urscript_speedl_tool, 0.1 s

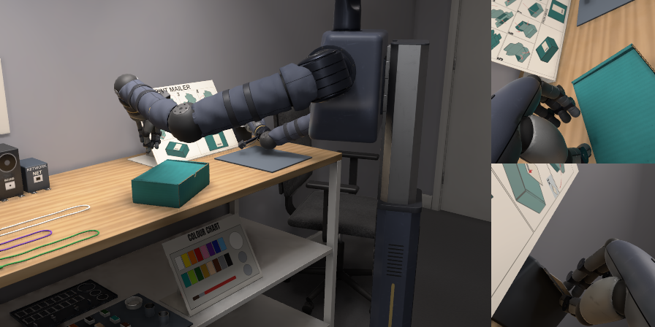R 1 481 2236, -19 37 91, -32 -90 30, 3, tips 15 38 125, 21 56 126, 4 55 126, -12 53 122, -28 57 109. L -287 406 1582, 0 100 0, -23 0 -97, 35, tips 15 -22 124, 21 -72 125, 4 -72 125, -13 -73 122, -27 -75 109. Base. Camera 1418, 0 28 96, 100 1 0

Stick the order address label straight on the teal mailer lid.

speedl(in_tool([0.000, 0.000, 0.000, 0.00, 0.00, 0.00]), a=5) # right
rq_move(255) # right
set_thumb([0.008, 0.017, 0.000]) # right
set_index([0.000, 0.000, 0.000]) # right
set_middle([0.000, 0.000, 0.000]) # right
set_ring([0.000, 0.000, 0.000]) # right
set_little([0.000, 0.000, 0.000]) # right
speedl(in_tool([0.000, 0.000, 0.000, 0.00, 0.00, 0.00]), a=5) # left
rq_move(161) # left
set_thumb([0.000, 0.000, 0.000]) # left
set_index([0.000, 0.000, 0.000]) # left
set_middle([0.000, 0.000, 0.000]) # left
set_ring([0.000, 0.000, 0.000]) # left
set_little([0.000, 0.000, 0.000]) # left
set_base([0.000, 0.000, 0.00])
